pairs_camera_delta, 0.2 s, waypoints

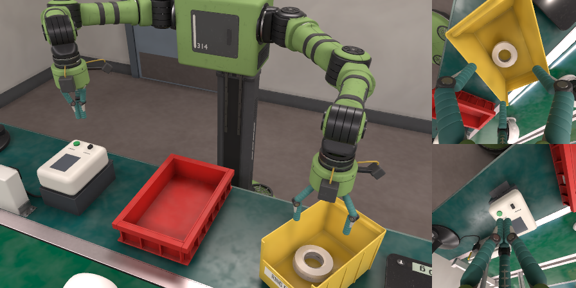R -363 -81 1037, 1 81 59, 92 22 -32, 2. L 224 152 807, 0 82 58, 61 45 -64, 102. Camera 760, 0 -81 -58

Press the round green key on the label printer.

R: position x=-25 y=+35 z=+18 rotation rx=-0.5 ry=-0.3 rz=+0.4 grip=-2 | L: position x=-1 y=-61 z=-1 rotation rx=+0.4 ry=+0.0 rz=+0.0
